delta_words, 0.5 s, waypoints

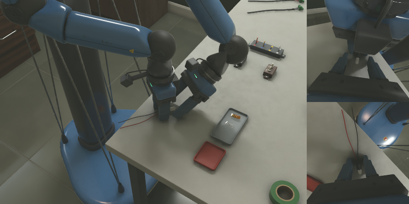R 0 694 614, 0 100 0, -34 0 94, 34. L 34 688 626, -70 67 -25, -33 0 94, 58. Camera 708, -2 73 68, 100 3 0

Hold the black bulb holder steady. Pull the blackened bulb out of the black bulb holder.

R right 0 close 34 L right 0 close 51
